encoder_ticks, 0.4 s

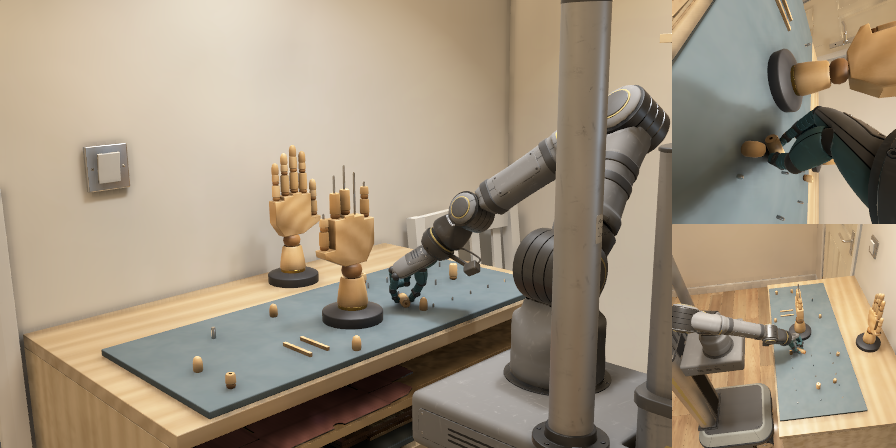R joints -79 -42 -99 133 -25 11 -75, 443 -89 28, 38 -26 -89, 57 82 0, 5, tips 13 28 105, 13 53 106, 6 38 53. Torso joints 512. Base. Camera -518 925 474, 73 -65 -21, -67 -75 -3
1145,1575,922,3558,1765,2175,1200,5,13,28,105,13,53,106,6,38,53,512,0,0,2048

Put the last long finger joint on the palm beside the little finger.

1190,1535,1000,3468,1868,2355,1277,0,14,37,102,14,45,103,6,38,53,512,0,0,2048
